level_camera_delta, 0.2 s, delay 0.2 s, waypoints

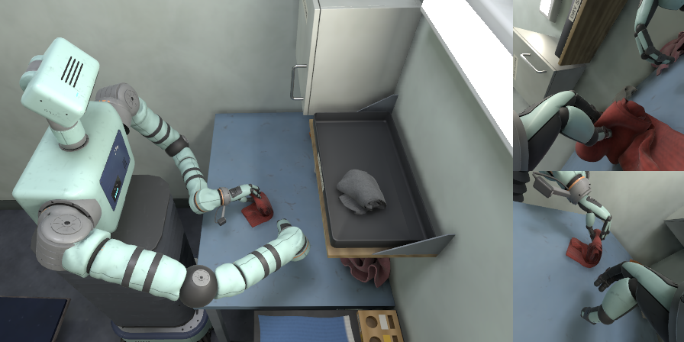R 59 1009 545, 0 100 8, -7 -8 99, 40, tips 12 13 104, 17 66 105, 4 66 105. L -20 1003 704, 61 75 26, -69 66 -29, 4, tips 13 -26 105, 18 -43 106, 3 -42 107. Base. Camera 1072, -2 77 63, 100 2 0

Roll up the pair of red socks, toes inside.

R500500500500502500501t500500500m501501500 L486512492500500500497t505462479i497527485m502516490
